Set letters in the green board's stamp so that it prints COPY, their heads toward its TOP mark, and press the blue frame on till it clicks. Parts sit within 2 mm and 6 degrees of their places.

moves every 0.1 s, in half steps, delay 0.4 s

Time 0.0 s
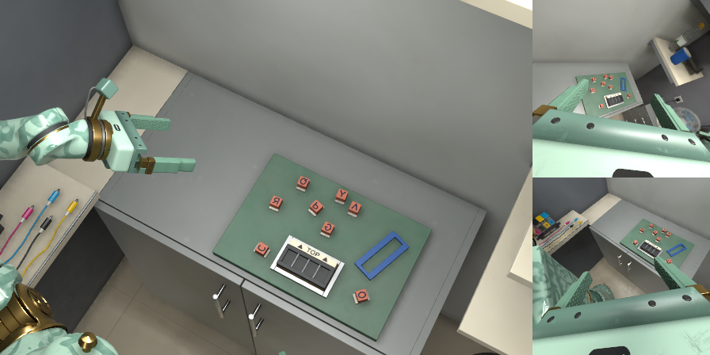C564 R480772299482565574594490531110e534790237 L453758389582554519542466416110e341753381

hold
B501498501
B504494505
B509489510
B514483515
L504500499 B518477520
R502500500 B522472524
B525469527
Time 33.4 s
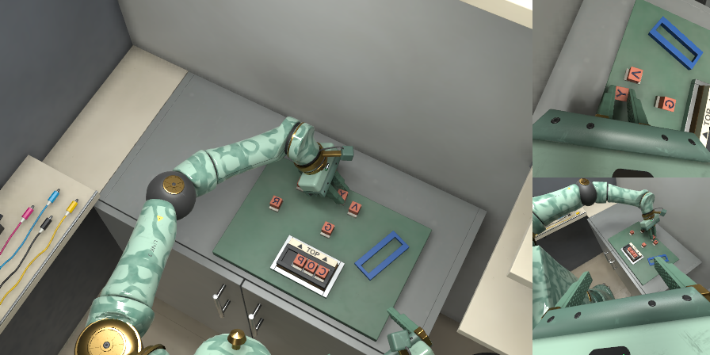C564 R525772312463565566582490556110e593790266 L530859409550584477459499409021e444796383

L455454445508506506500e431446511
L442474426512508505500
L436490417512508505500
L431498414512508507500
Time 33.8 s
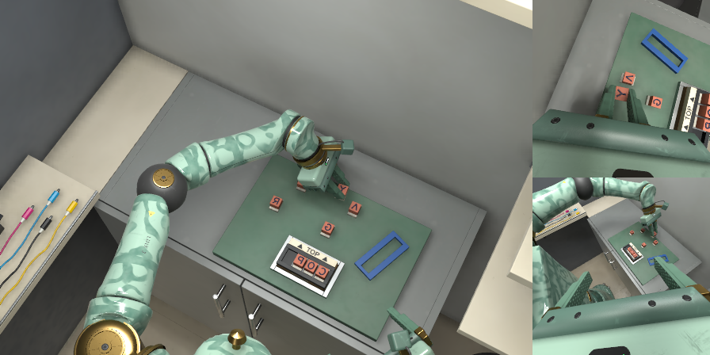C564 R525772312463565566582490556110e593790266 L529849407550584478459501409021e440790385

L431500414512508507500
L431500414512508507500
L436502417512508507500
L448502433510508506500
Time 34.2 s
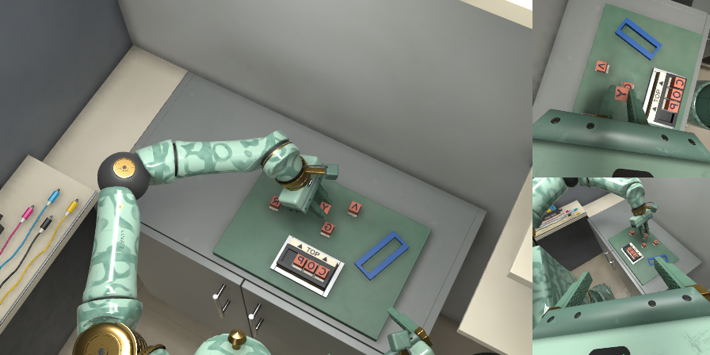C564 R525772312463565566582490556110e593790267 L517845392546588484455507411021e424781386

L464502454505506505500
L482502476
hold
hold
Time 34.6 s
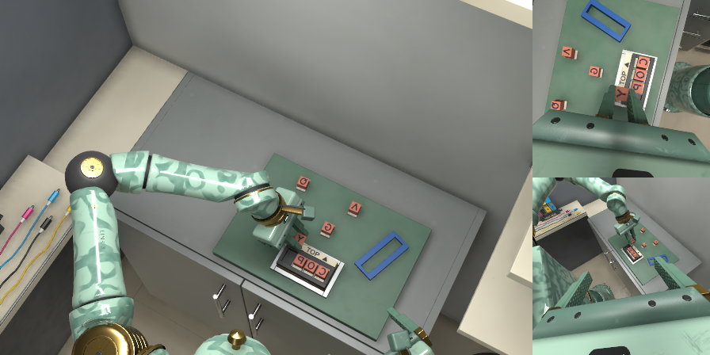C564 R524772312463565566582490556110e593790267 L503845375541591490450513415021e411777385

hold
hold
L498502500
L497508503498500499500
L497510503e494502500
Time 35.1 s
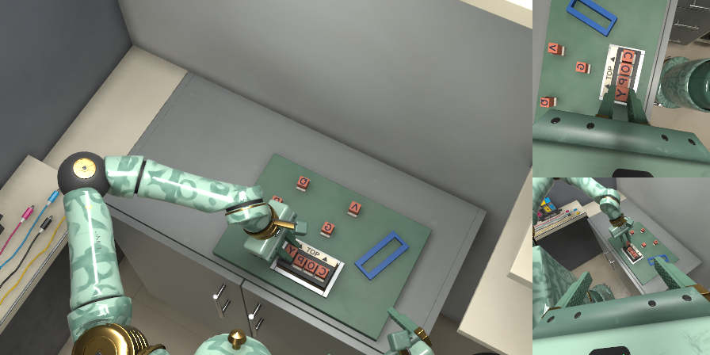C564 R525772312463565566582490556110e593790267 L500845371539591490448513416021e408776384

L497510503498502499500e496500499
L498510500
L500512498
L500512498
L500512498
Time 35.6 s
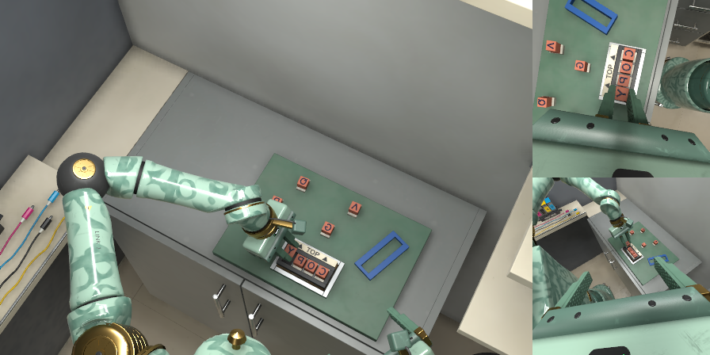C564 R525772312463565566582490556110e593790267 L499847372540591489448513416021e408777384

L500510498
L500510500
L500510500
L500510498
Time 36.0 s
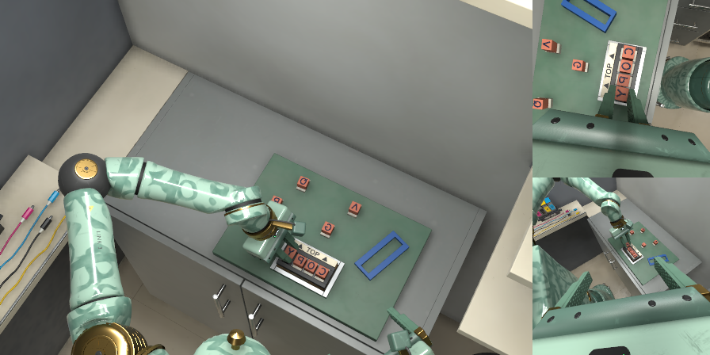C564 R525772312463565566582490556110e593790266 L499850372540591488447512416021e408777384

L499508496
L500504494
L499504496491500496500
L498504499482500494500
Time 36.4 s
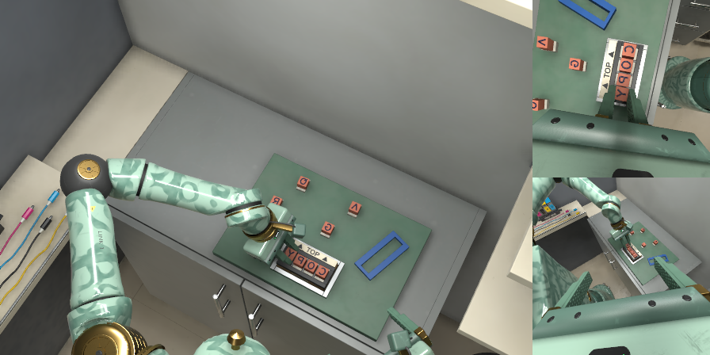C564 R525772312463565566582490556110e593790266 L499852371540591488447512416021e409778385

L497504503477500491500
L497504503479500491500
L497506505483500492500
L499506504486500493513
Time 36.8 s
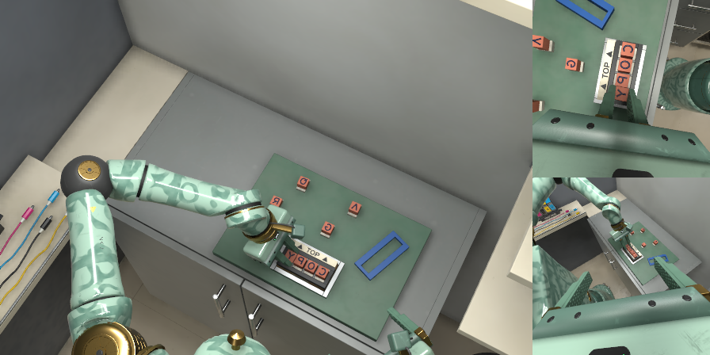C564 R525772312463565567582490556110e593790266 L499853371541590484447510415021e408780385

L499504502491500496500
hold
hold
L498502500500500502500
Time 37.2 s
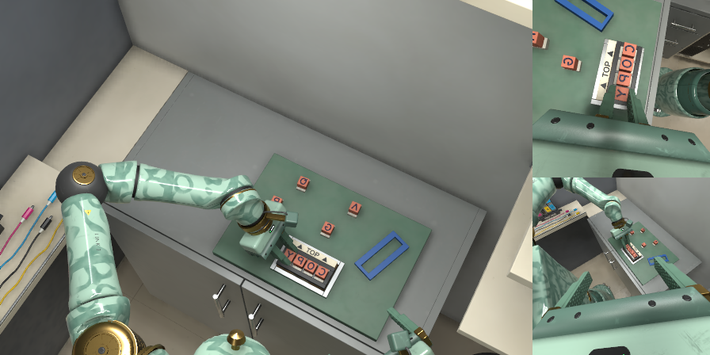C564 R525772312463565567582490556110e593790266 L499854372547584472448500415021e405784384

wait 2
L500490500
L502478500500498500534
L510464499500494500500
L520460499500486502500
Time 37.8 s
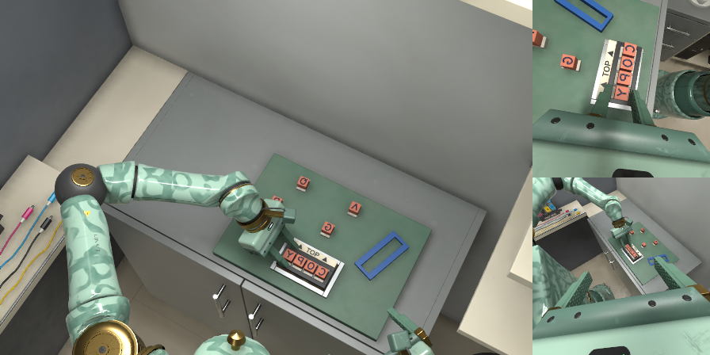C564 R525772312463565567582490556110e593790266 L499854372547583469448498415034e404786384

L552472503502466501500
L581488504502446501500e561478513
L600498504502436501500e590478514
L607500506502430501500
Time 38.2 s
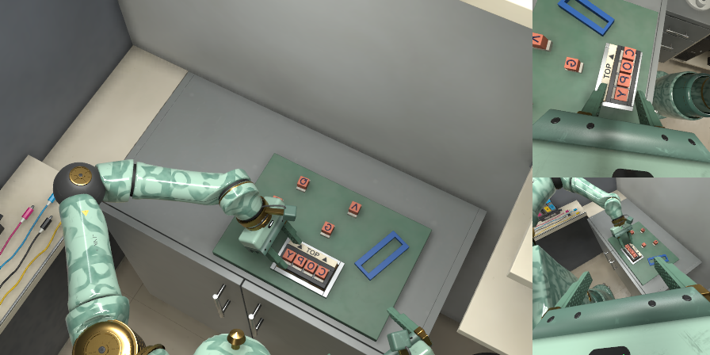C564 R525772312463565566582490556110e593790266 L500851372548583470449498414066e404784384

L607498506502428500500
L604498505502426500500
L604498505502426500500
L602500503502428500500
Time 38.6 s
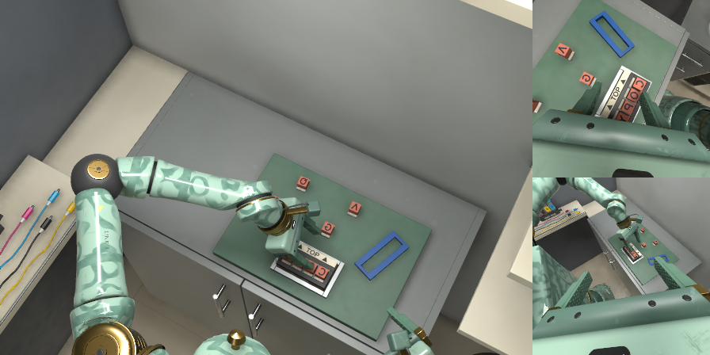C564 R525772312463565566582490556110e593790266 L514847373553584488480498402068e416780386

L585506501502438501500
L564510500502452501500
L535514499502472500500
L512514499
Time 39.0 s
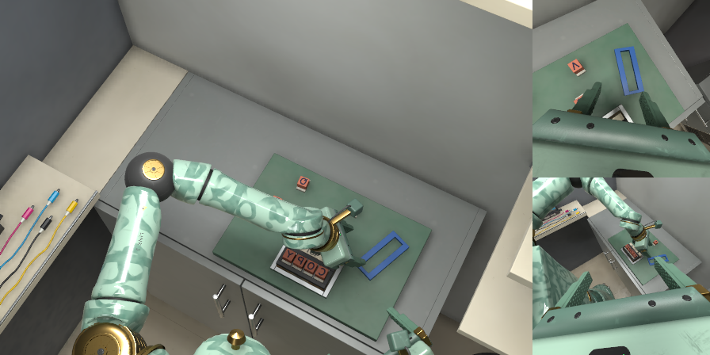C564 R524772312463565566582490556110e593790266 L535847374551584516530499405068e441780385

L500508500
L500502500500500500500
hold
hold
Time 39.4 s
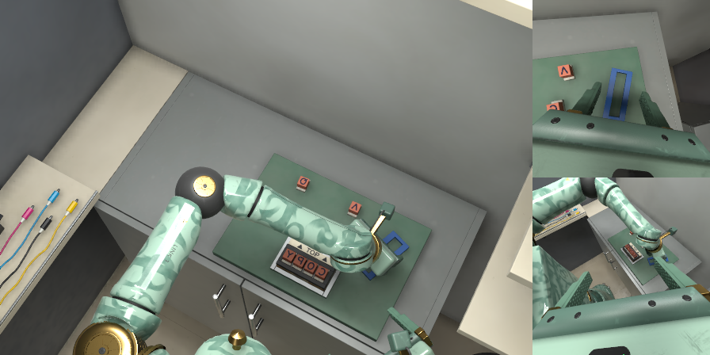C564 R525772312463565566582490556110e593790266 L549850374542585532561500420068e460782378

L498518500
L499538502
L500548502e505526497
L500544502500500498491e505524497
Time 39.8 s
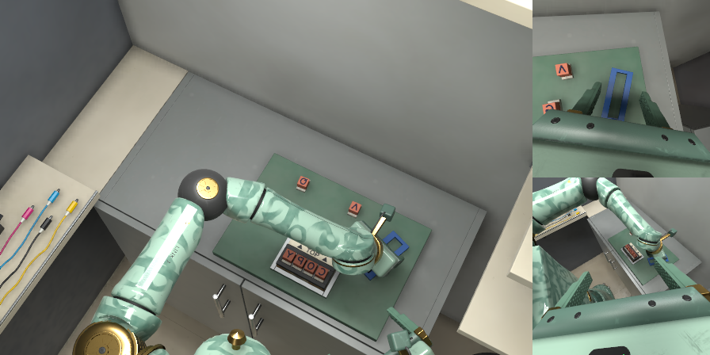C564 R525772312463565567582490556110e593790266 L550851374542585533561500421068e460783378

L498534500
L498522500
hold
L500502498
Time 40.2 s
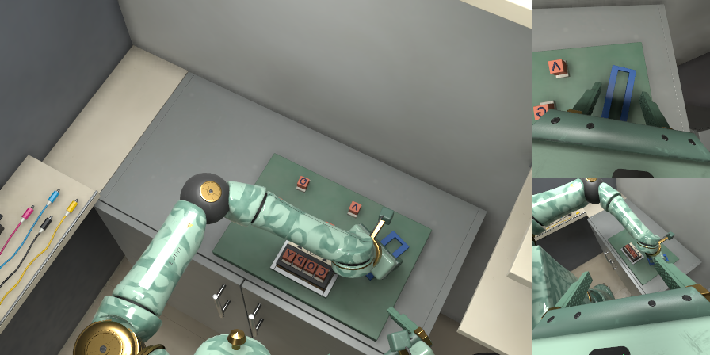C564 R525772312463565566582490556110e593790266 L550857375542585533561500421068e461787377

hold
L500500498500500500460
L500500498500500500460
L500500498500500500490
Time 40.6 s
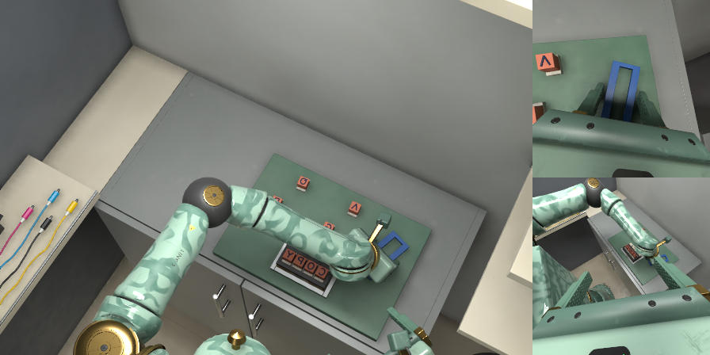C564 R525772312463565567582490556110e593790266 L550862375543584533561499421059e462790377

L500500498500500500490
L500500498500500500490
hold
hold
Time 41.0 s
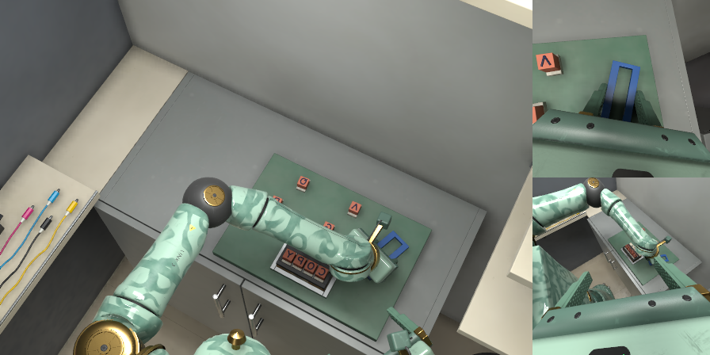C564 R525772312463565566582490556110e593790266 L550862375542584533561500421049e462790377

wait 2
L500488500
L500472500
L498450499500502500500
L491436498500508500500
L472436495502524501500
L452448491502542501500
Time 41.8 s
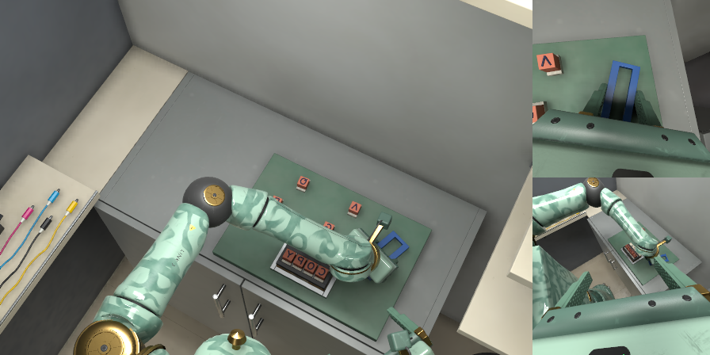C564 R525772312463565566582490556110e593790266 L550861375542584533561500421049e462789377

L437470487502554501500
L428488485504560501500
L425498482504564501500e406486520
L423500482504566501500
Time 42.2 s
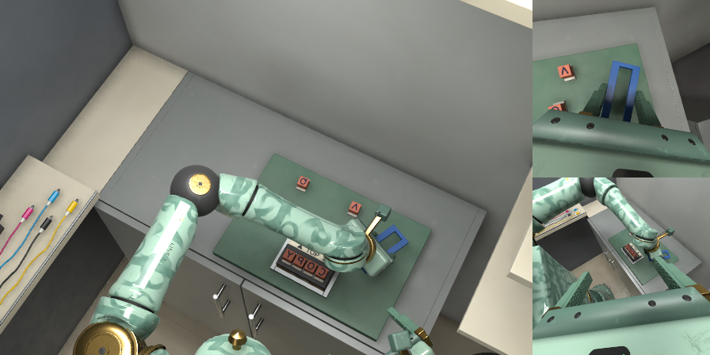C564 R525772312463565567582490556110e593790266 L546849374545584529552501414049e457782379

L423500482504566501500
L421502481504564501500
L421502483504564499500
L423504482504562499500
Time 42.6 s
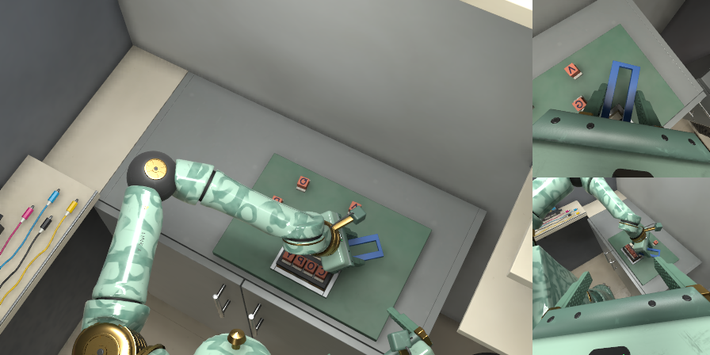C564 R525772312463565567582490556110e593790266 L531846371553584510511504401049e438778385

L439506487504550499500
L456506488502534500500
L478504493500518500500
hold
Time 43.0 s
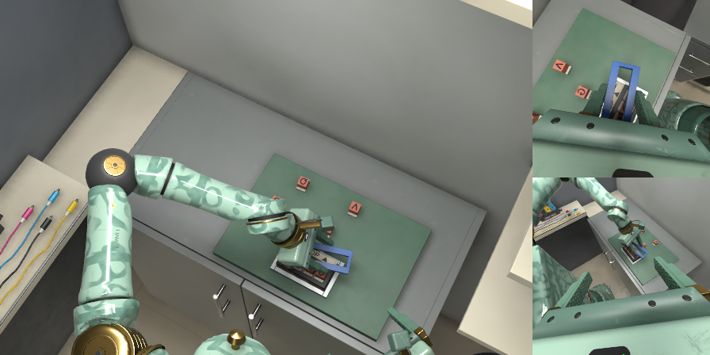C564 R525772312463565566582490556110e593790266 L515847368553584488467508406049e420776386

hold
hold
L500502500
L498506500500500498500
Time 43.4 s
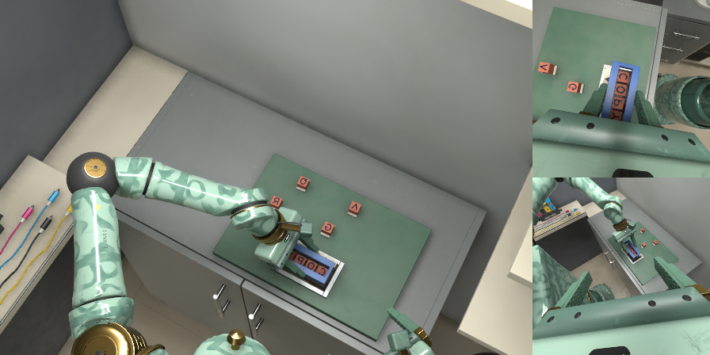C564 R525772312463565566582490556110e593790266 L508848366551584478448509415049e412778385

L498510499499500496500
L498510499
L498510499
L500512500
L500510500
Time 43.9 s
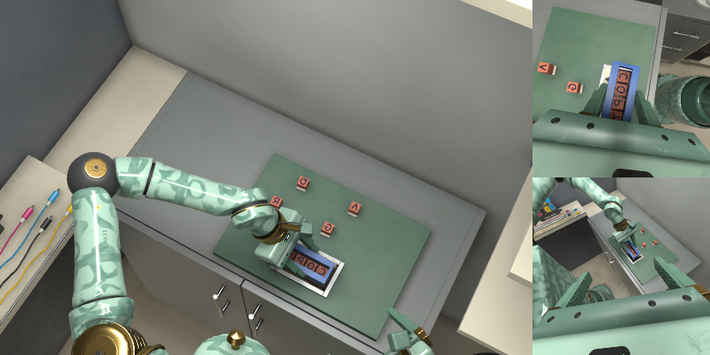C564 R525772312463565567582490556110e593790266 L508848366551583478448509415049e412778385

L500506502
L500504502496500501500
L500504502491500504500
L500506500489500507500
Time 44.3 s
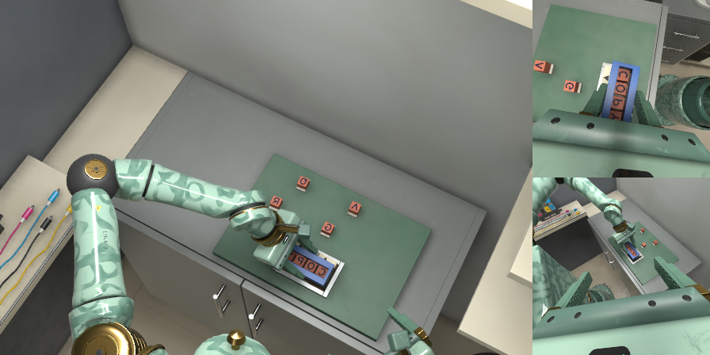C564 R525772312463565567582490556110e593790266 L507851366552583478448510415049e411780385

L500508498491500506500
L500510498493500504500
L500510498
L500508500
